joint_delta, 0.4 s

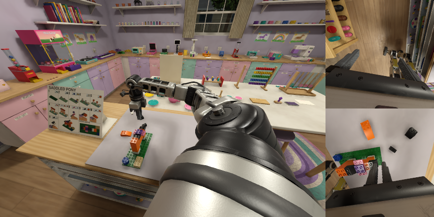R joints 51 62 -48 87 -107 95 -7, 456 -414 153, 0 0 -100, 41 -91 0, 12. L joints -5 115 19 107 117 -95 23, 351 395 377, 0 0 -100, 0 -100 0, 110. Torso joints 432. Base. Head -58 36. Camera 86 -74 561, 43 -69 -59, -85 -53 0

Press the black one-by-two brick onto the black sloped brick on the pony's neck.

R513450453315478418007500 B500500500 E501500
